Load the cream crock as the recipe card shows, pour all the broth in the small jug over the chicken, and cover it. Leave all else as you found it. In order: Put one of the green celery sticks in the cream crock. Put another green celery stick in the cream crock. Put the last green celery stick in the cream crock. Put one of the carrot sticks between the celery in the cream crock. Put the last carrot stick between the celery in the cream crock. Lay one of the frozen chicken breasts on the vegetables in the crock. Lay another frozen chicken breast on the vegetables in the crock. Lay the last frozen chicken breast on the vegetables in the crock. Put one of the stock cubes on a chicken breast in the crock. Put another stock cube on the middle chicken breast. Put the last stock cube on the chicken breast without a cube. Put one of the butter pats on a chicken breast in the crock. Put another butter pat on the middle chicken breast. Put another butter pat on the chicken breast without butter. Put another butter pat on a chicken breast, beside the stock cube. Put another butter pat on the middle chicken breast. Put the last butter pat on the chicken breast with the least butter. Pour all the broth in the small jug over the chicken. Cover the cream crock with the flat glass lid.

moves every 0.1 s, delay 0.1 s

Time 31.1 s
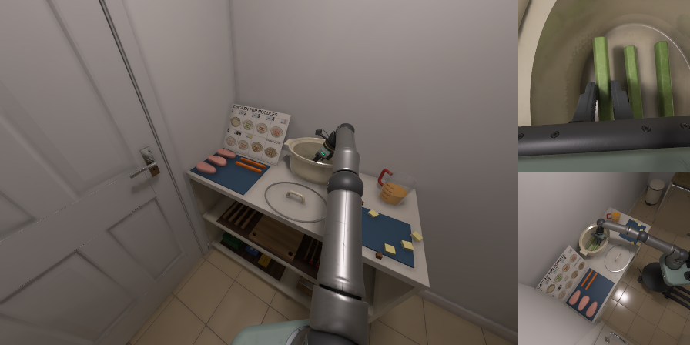C538 R570634440455588517554512584018e564585345 E495538

R498525498
R499517499498499500500
R499511500499500500510
R500507500500500500507
hold
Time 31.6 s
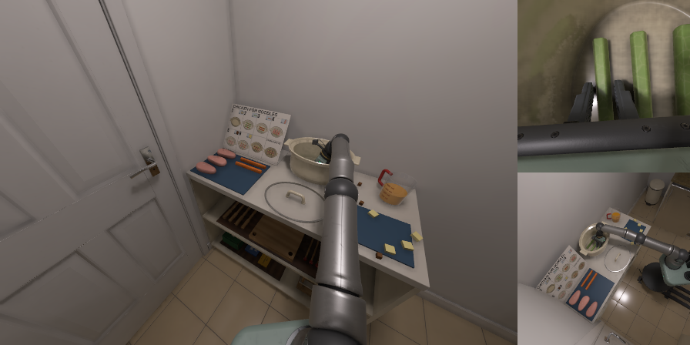C538 R569645440454588512552516584028e564594348 E495538

hold
hold
R500500500
hold
hold
R500492500
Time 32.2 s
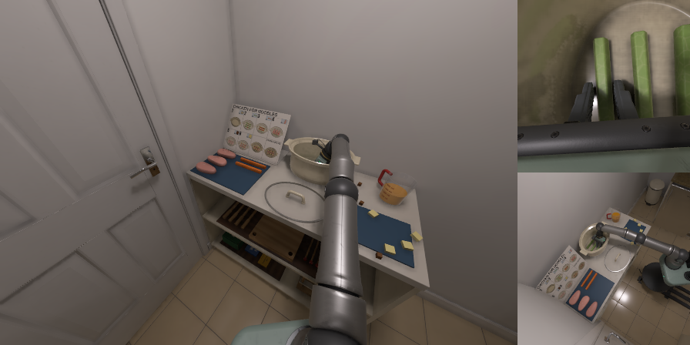C538 R569645440454588512552515584025e564593348 E495538

R501481501501501500500
R503465502504502499500
R504452503507504499500
R505443504508505499500
R504442505509505498500
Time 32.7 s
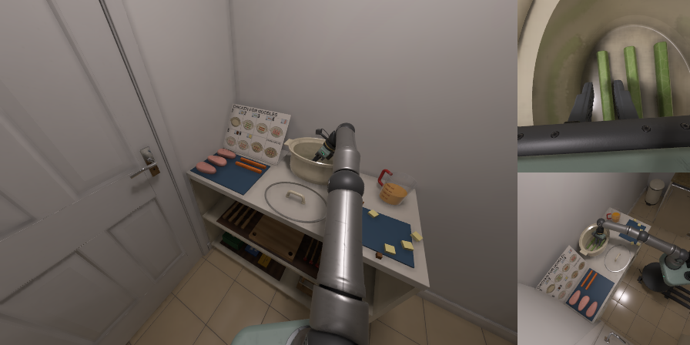C538 R570630441455587519555510583025e564584345 E495538

R491445508509503498500
R474450509508502499500
R459466512505501499500
R448478512503499499507
R442489514503498499500
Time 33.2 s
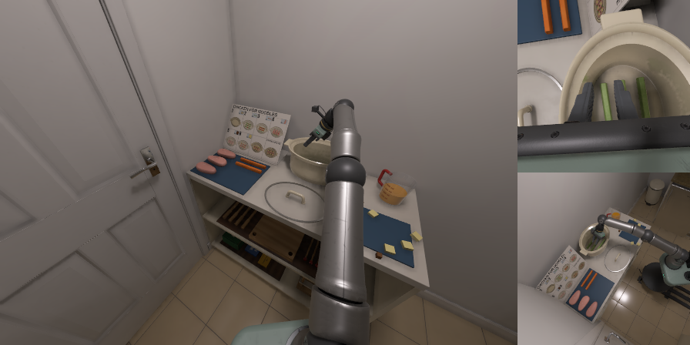C538 R557602446459585534559496581025e557570341 E495538

R442496514503498499500
R443507513503498499500
R446520513503498499500
R451530511502498499500
R455538510502498499500
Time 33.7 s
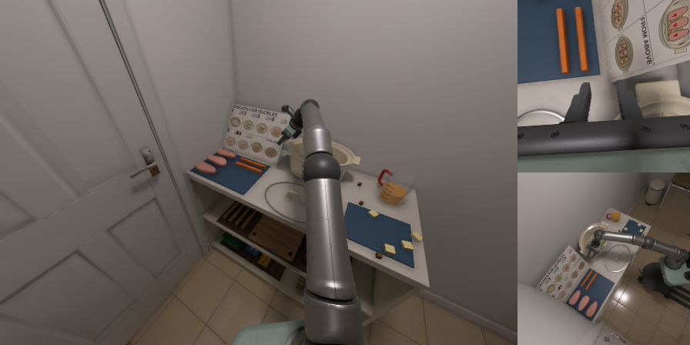C538 R526606453460584537556490583032e541567342 E495538

R458542510502498499500
R459542509
R461541509502499500500
R465537508502498500500
R474527506
